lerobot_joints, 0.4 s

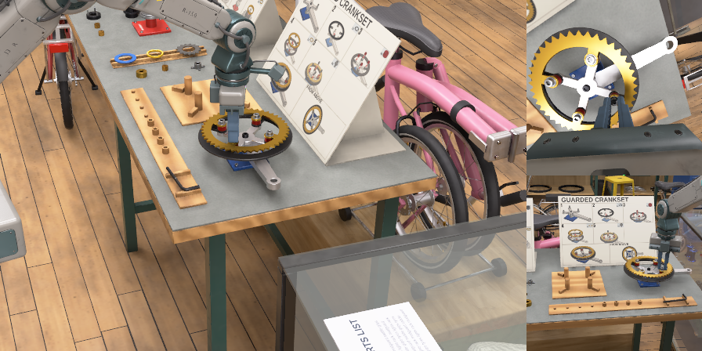R joints 29 40 29 89 -22 56 -144, 617 -95 91, 0 0 -100, -50 -87 0, 11. Torso joints 520. Base. Camera -69 -1473 985, 40 74 -54, 88 -47 1
{"j1.pos": 29.0, "j2.pos": 40.3, "j3.pos": 28.9, "j4.pos": 89.0, "j5.pos": -22.1, "j6.pos": 56.3, "j7.pos": -143.9, "grip.pos": 10, "t1.pos": 519.5, "forward.pos": 0.0, "left.pos": 0.0, "turn_left.pos": 0.0}

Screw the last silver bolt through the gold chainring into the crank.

{"j1.pos": 20.3, "j2.pos": 38.1, "j3.pos": 15.6, "j4.pos": 88.9, "j5.pos": -11.8, "j6.pos": 54.5, "j7.pos": -94.7, "grip.pos": 0, "t1.pos": 519.5, "forward.pos": 0.0, "left.pos": 0.0, "turn_left.pos": 0.0}
